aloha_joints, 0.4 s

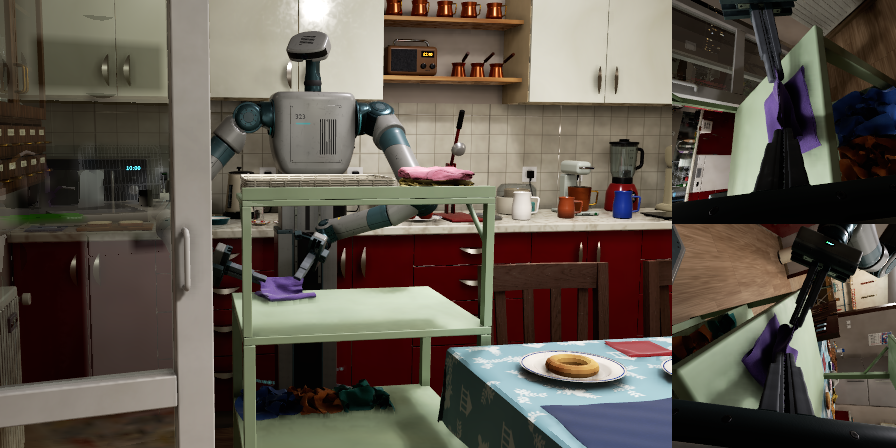R joints 3 41 -18 87 -66 67 -164, 487 -234 849, 16 93 -34, 40 26 88, 2. L joints 55 12 -123 112 -24 -76 38, 463 -118 847, 72 -51 -47, -60 -11 -80, 2. Torso joints 839. Base. Camera 2793 -467 1301, -97 20 -12, 20 98 1
[0.955, 0.205, -2.151, 1.947, -0.424, -1.333, 0.671, 0.02, 0.059, 0.724, -0.318, 1.511, -1.149, 1.161, -2.855, 0.02, 0.839, 0.000, 0.000, 0.000]

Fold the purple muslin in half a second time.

[0.917, 0.187, -2.182, 1.892, -0.483, -1.349, 0.689, 0.00, 0.035, 0.721, -0.311, 1.486, -1.142, 1.171, -2.900, 0.01, 0.839, 0.000, 0.000, 0.000]
